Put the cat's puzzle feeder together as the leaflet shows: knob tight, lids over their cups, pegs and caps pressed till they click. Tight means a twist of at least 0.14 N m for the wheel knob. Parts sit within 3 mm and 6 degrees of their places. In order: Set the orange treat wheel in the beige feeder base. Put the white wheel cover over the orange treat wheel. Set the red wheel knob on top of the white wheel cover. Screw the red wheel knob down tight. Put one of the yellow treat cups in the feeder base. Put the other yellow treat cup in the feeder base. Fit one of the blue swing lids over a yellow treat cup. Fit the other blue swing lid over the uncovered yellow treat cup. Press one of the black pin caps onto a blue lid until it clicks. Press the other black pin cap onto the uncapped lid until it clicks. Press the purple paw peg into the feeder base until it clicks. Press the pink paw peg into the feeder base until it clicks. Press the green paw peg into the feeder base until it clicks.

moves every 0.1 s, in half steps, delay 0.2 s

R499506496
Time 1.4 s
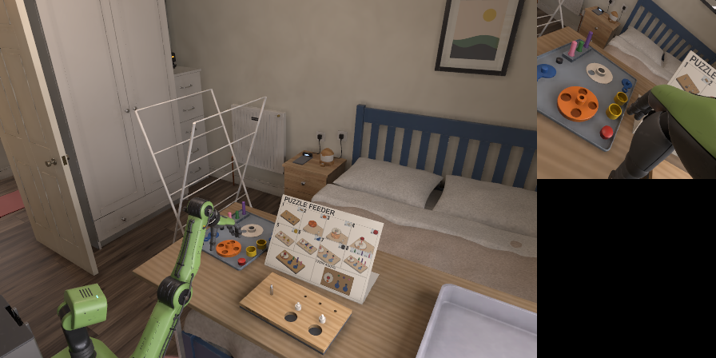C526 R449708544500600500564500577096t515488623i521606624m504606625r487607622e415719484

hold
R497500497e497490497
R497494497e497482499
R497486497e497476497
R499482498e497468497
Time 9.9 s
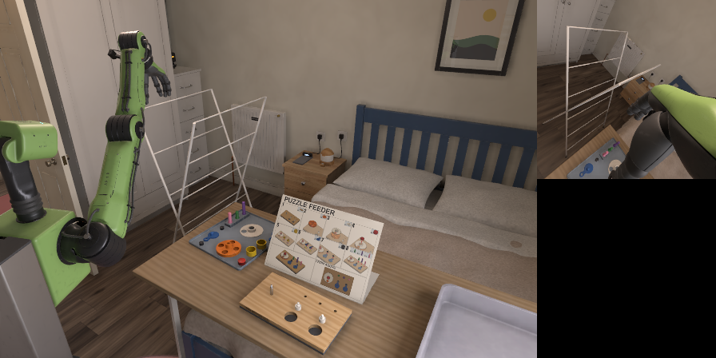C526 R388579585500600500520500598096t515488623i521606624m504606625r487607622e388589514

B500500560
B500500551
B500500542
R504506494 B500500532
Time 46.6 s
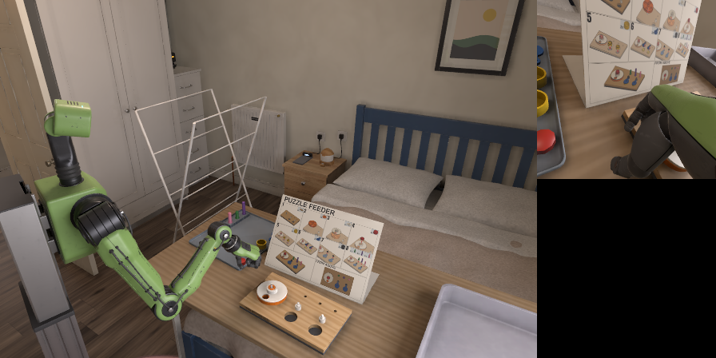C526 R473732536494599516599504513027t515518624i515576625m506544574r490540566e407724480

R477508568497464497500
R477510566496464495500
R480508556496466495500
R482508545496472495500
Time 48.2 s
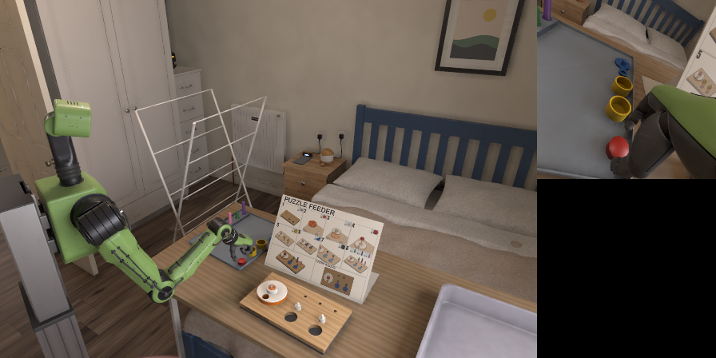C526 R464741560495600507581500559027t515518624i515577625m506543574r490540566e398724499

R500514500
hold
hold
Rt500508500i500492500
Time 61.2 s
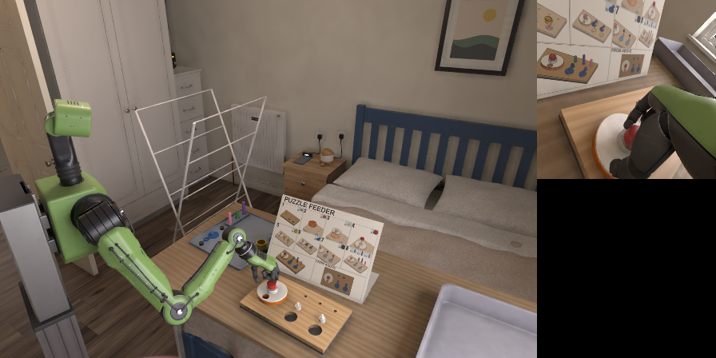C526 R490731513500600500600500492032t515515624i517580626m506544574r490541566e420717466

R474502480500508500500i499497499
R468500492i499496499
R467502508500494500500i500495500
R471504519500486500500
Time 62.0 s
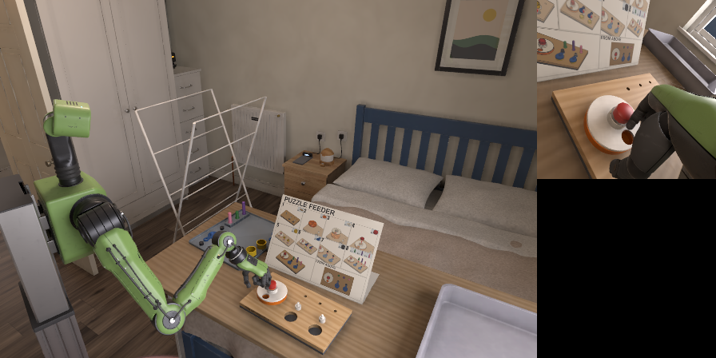C526 R482731507500600500599500489030t515515624i514577625m506544574r490541566e415719460

R533508522501496502500i501507501
R536506506500502500500i500509501
R532504489500510500500i499509500
R525502476500514500500i499507500
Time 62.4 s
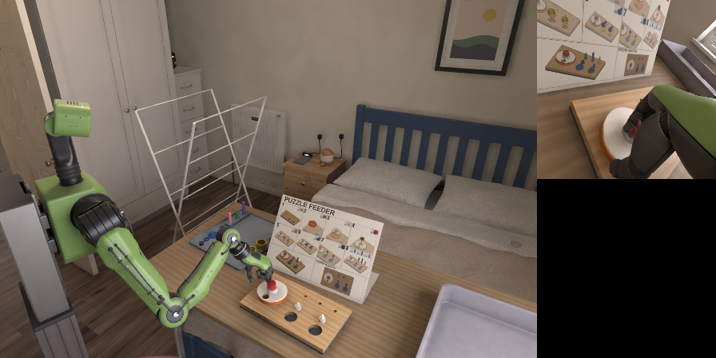C526 R486731515500600500600500498028t515515624i516572625m506544574r490541566e417719466

R511502466500518500500i498505500
R497502463500518500500
R483502470500514500500i499498500
R472502482500508500500i499497500
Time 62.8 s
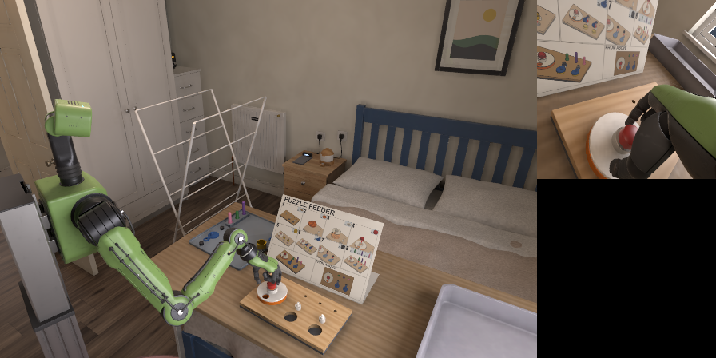C526 R491731510500600500599500488033t515515624i516583625m506544574r490541566e420717464

R466502495500500500500i500496500
R467502510500492500500i500495500
R474504522500486500500
R482502534500482500500i502495500
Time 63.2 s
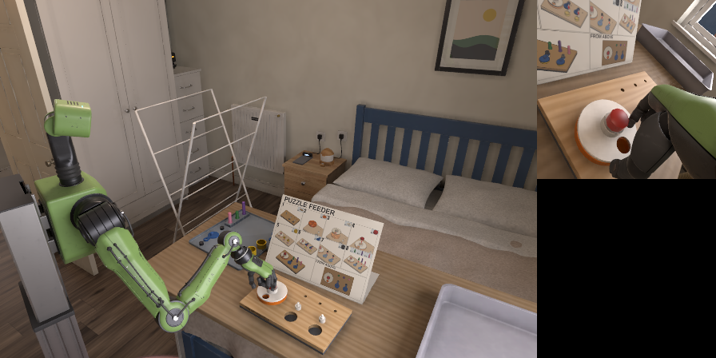C526 R486731505500600500598500482033t515515624i514582625m506544574r490541566e417717459

R498502543500480500500i502496500
R514506544500482500500i502500500
R527508535
R535506520i501507501
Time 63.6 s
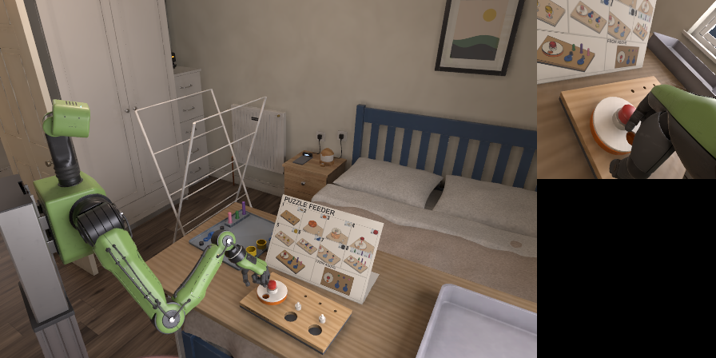C526 R481731510500600500600500493028t515515624i514573625m506543574r490541566e415719461

R537504504500504500500i500508501
R534504488500510500500i499509501
R523504475500516500500i499508500
R511504464498518501500i498506500
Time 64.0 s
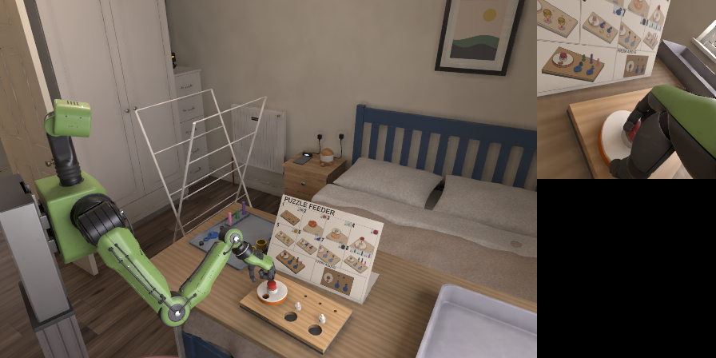C526 R488731515500600500600500497029t515515624i517574625m506544574r490541566e418718466

R494504464500516500500
R480502469500514500500i498498500
R471502483i499497500
R467502497500498500500i499496500
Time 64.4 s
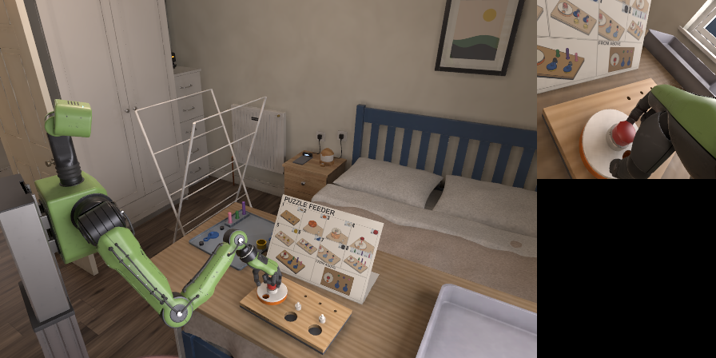C526 R490731508500600500599500485034t515515624i515584626m506544574r490541566e420716462

R471502513500490500500i500496500
R475502524500486500500
R485502535500482500500i502495500
R499504545500480500500
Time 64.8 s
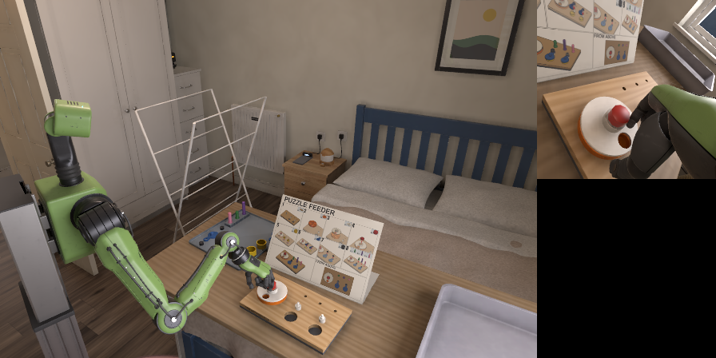C526 R484731506500600500599500485033t515515624i513582625m506544574r490541566e416718459

R517506543500484500500i502500500
R528506532500490500500i502505500
R536506517501498502500i501508500
R537506502501506502500i500510501
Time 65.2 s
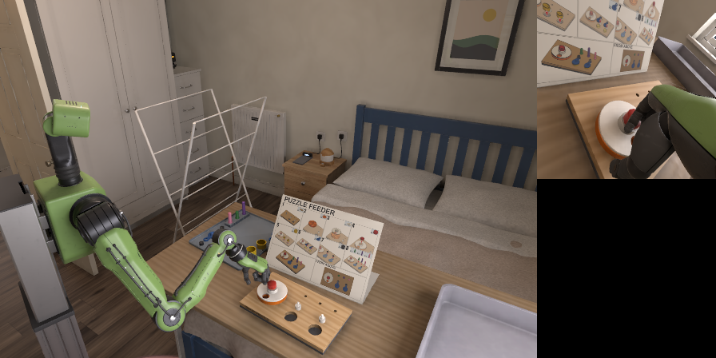C526 R483731512501600500600499497027t515515624i515571625m506543574r490541566e415719463

R533506486500512500500i499510501
R525504476500514500500i498509501
R514504480500510500500i498506500
R506502492500504500500i498502500
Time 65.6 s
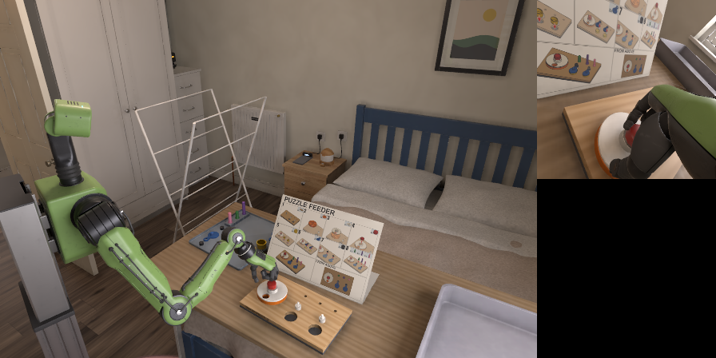C526 R490731514500600500600500494031t515515624i517578625m506544574r490541566e419717466

Ri499498500
Ri500496500
Ri500496500
R508502497500504500500i500497500
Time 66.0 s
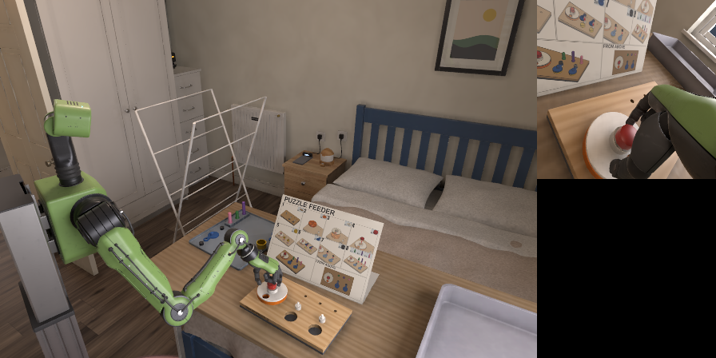C526 R492731511500600500599500489033t515515624i515583626m506544574r490541566e420716465

R512502492500506500500i500497500
hold
R502502499500502500500
hold
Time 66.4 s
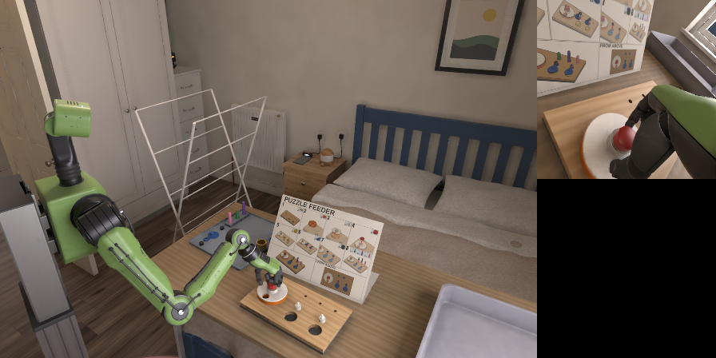C526 R493731510500600500599500487031t515515624i515579626m506544574r490541566e421716465

hold
R495500510500496500500t500504501i500495500
R488500515500492500500
R488500502500498500500t500504500
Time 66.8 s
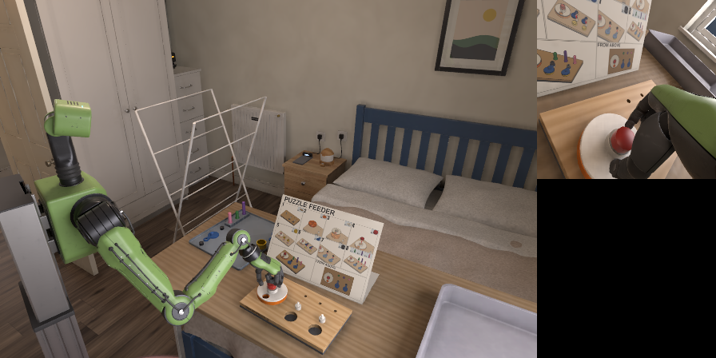C526 R493731510500600500599500486031t515515624i515578626m506544574r490541566e421716465

R490502484500508500500t500506499i501490499m500500499r500500499
R490502478500512500500t501515497i502479496m500500497r500500497
R493502479500510500500t502524493i503469491
R507502489500506500500m500500497r500500497
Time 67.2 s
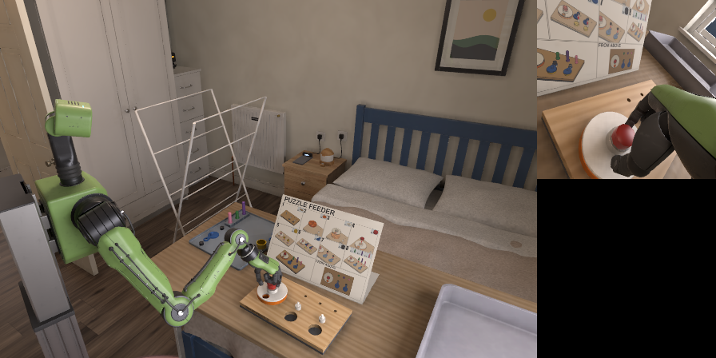C526 R492731509500600500599500485025t515522624i515579626m506544574r490541565e421716464

R520502502t499487502i500501500m500500502r500500503
R527500511t499486503i500506502m500500502
R529500517500496500500t500488503i500510502
R526504525500490500500t502494501i500504500m500500502
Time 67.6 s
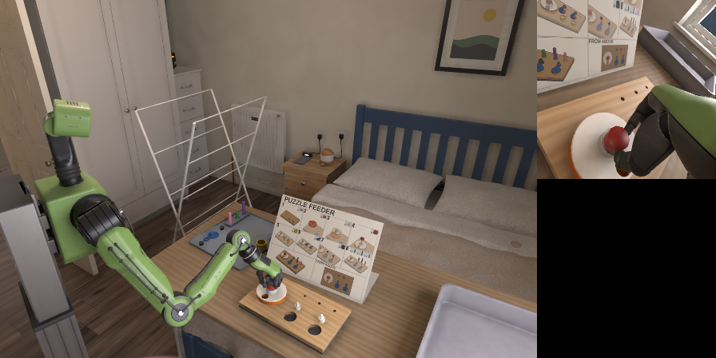C526 R494731507500600500598500482017t514524623i515568624m506543572r490540564e422715463

R517504530500488500500
R502502518t505506500i500499500
R490502501t504509500
R481502490499504498500t502508500
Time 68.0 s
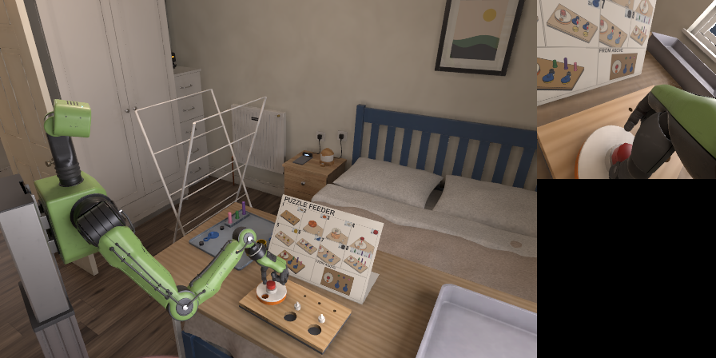C526 R498731512499600500599501488033t514511625i515574625m506543574r490541566e424714468

R480502486t501507500
R487504492500504500500t500505500
R496504499500502500500t499504499
Rt498500500
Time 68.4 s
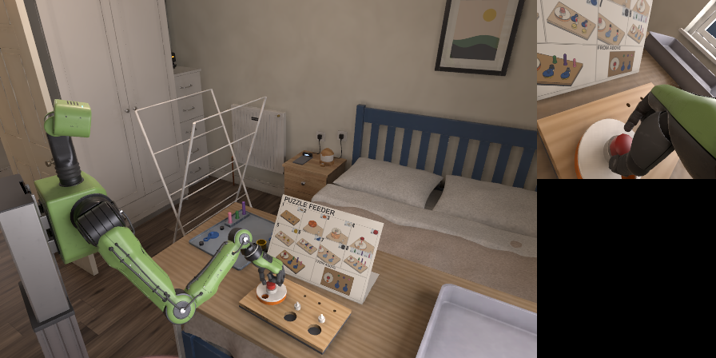C526 R495731510500600500599500487024t517520625i515574626m506543574r490541566e422715466

hold
Rt498497500i500501500
R499502503498496501500
R499502503494490500500
R497502503490484501500
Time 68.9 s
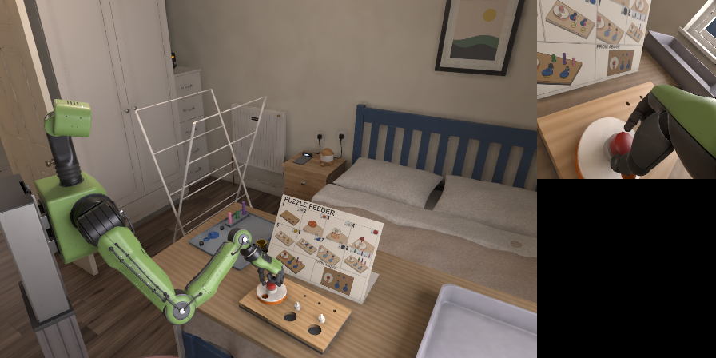C526 R495731510500600500599500486024t515520625i515574626m506543574r490541566e422715465

R498502505488482502500
R498502505487480500500
R497502503487480500500
R497504503489484500500
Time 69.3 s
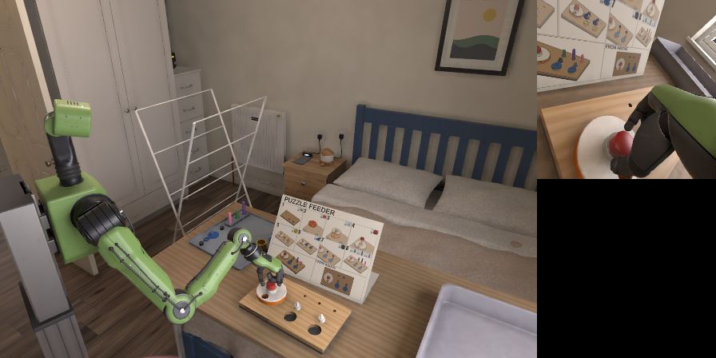C526 R494731510500600493600500497026t515518625i515575626m506543574r490541566e422715466

R498504505494488500500
R498502505497494499500
hold
R500504500
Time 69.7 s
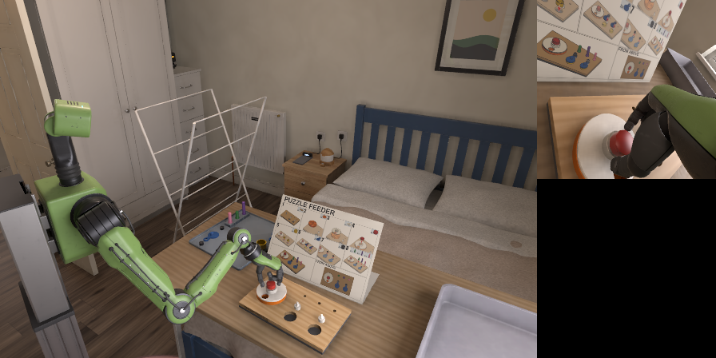C526 R494731510501599486600500509026t515518625i515575626m506543574r490541566e422716466

R500504500t500506500i499495500
hold
Rt500506500i500494500
Ri500497500
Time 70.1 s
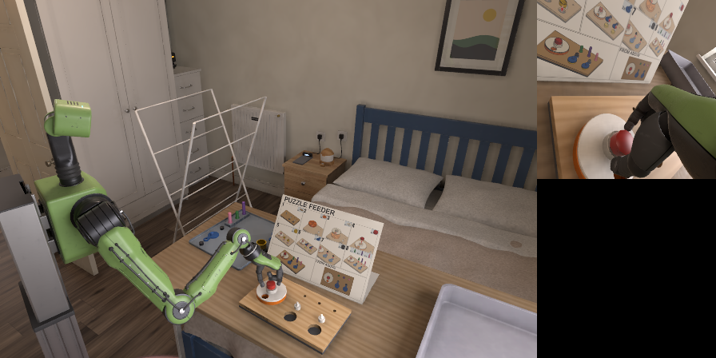C526 R494731510502599486599500510025t515519625i515574626m506543574r490541566e422716466

Rt501506499i501493499m500500499r500500499
Rt501512497i502487497m500500497r500500497
Rt502517495i503482495
Rt501516495m500500497r500500497
Rt501517496i502482495m500500497r500500497
R501500502503506501500m500500497
R501500502507512502500t501517496m500500497r500500497
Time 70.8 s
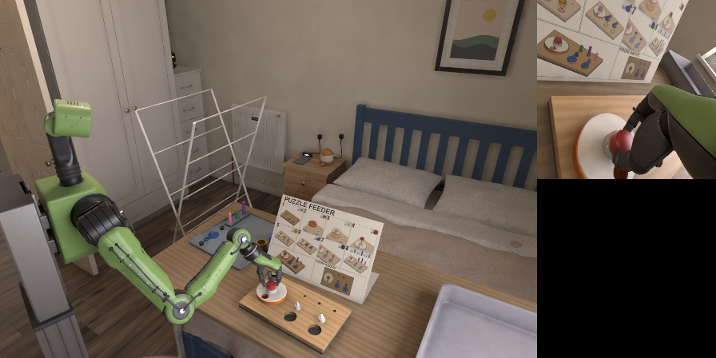C526 R494731509502599486600500510015t516526624i516569625m506543571r490541563e421716466

R499500503511516500500
R500500500512520498500t502518495m500500497r500501497
R499502498515524499500
R499500498516528498500t504518495m500500497r500501498
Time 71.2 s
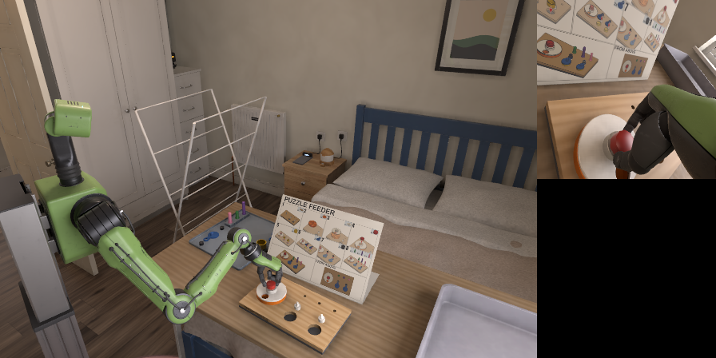C526 R494731510500600490600500502015t514525624i515568625m507543567r490541560e422716466

R499500496520530497500
R497502497520530495500t507518495m500501498r499501498
R497502497520528495500
R497500497519526493500
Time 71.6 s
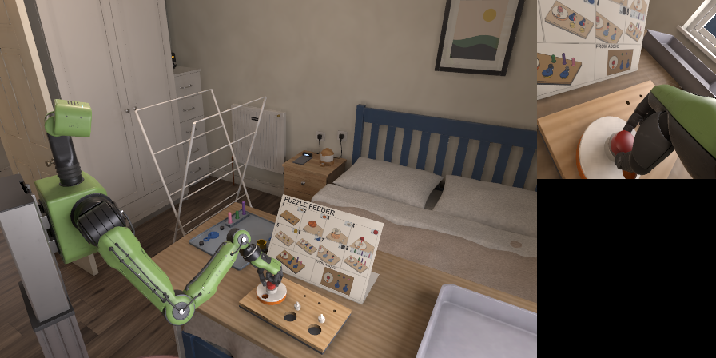C526 R494731510501600503598500482015t511526624i516568625m507543564r490542557e421716464

R497500497517522494500
R497502499513516495500
R497502499511514494500t509517496m500501499
R497500497511512494500
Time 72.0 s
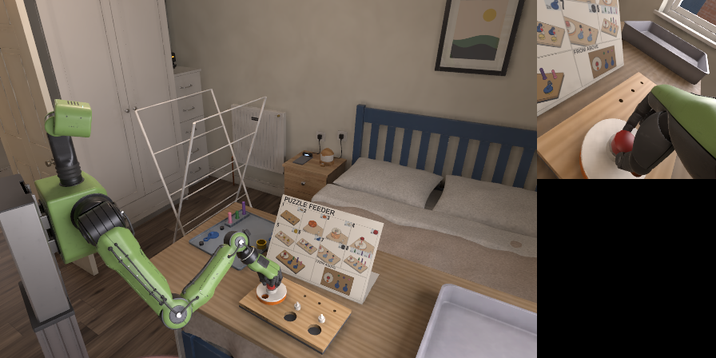C526 R494731509507598517593500464015t511526624i516568625m507544563r489543556e420716461

R497500499508508497500t511517496
R498500501502504499500
R498500501
hold
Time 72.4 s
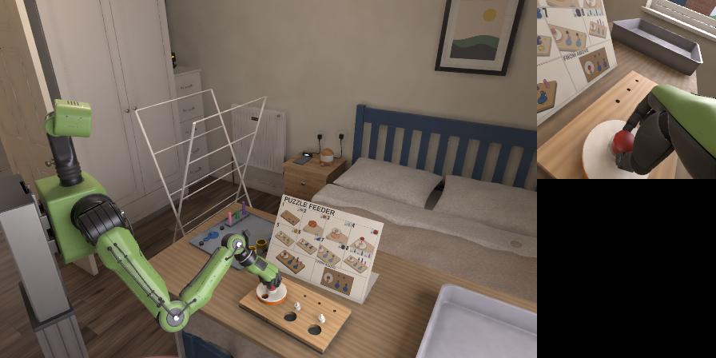C526 R494731509512597523590500457016t511526624i516568625m507545562r489543556e418717459

hold
Rt511518495
hold
R498498501
hold
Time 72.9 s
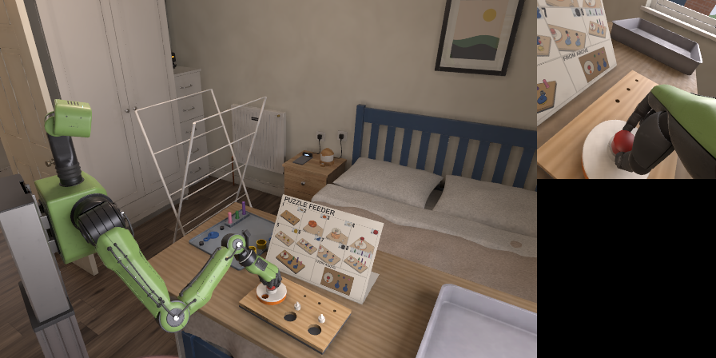C526 R494731509511597523590500457016t512526624i516568625m507545562r489543556e418717459

Rt512518495i501483495
hold
hold
Rt505509498i500492498
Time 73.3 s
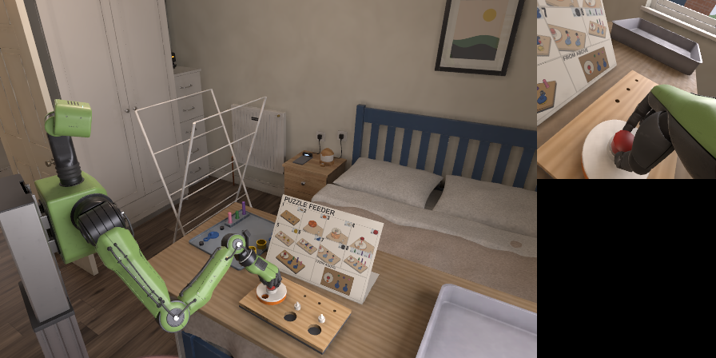C526 R494731509511597523590500457016t513526624i516568625m507545562r489543556e418717459

Rt499500500i501500500
Rt499499500i501501500
Rt499498500i500502500
Rt500497500i500503500
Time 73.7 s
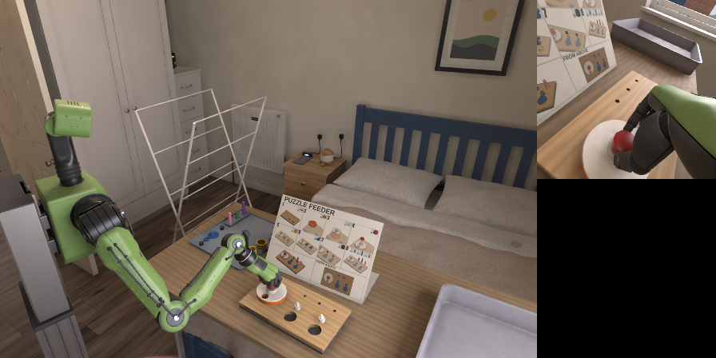C526 R494731509511597523590500457018t513524624i516570626m507545562r489543556e418717459

R498502501t501494500i500505500m500499503r500499502
Ri500504500m500498507r500499505
Rm500498507r500499506
Rt501499500i499501500m500499507r501499506
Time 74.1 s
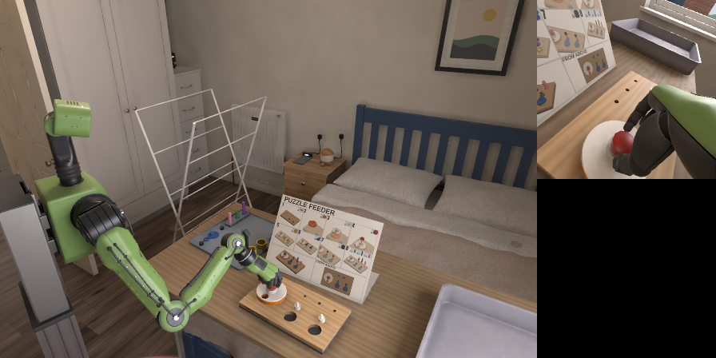C526 R493730509512597523590500456024t513520624i516574626m507545564r489542557e419716459

Rm500500505r501499505
R499504503498498501500r500499504
R499504504492492503500m500501502
R502502506489488504500r500500501
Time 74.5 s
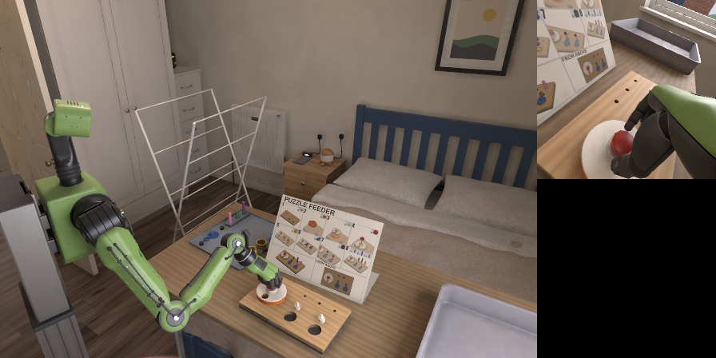C526 R493730509512597523590500456026t514518624i515576626m507543573r490541564e419716459

R502502506487488507500
R501502504485484505500
R501502504483480506500
R500502506481476507500
